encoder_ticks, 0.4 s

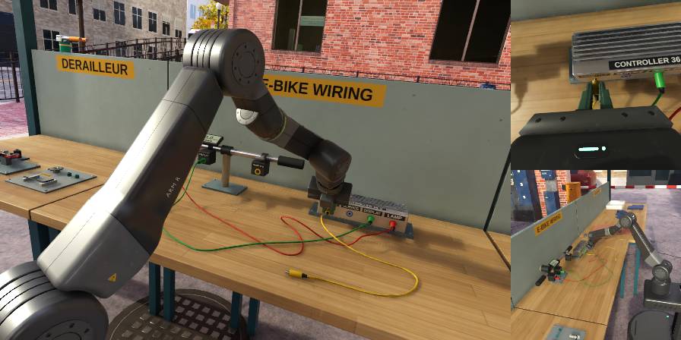R joints 19 48 63 20 35 -31, 738 -252 843, 60 0 -80, -1 -100 -1, 11. Torso joints 312. Base. Camera -145 -336 1208, 90 33 -30, 37 -93 9
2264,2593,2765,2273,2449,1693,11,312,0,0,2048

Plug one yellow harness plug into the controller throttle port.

2258,2610,2737,2263,2450,1705,0,312,0,0,2048
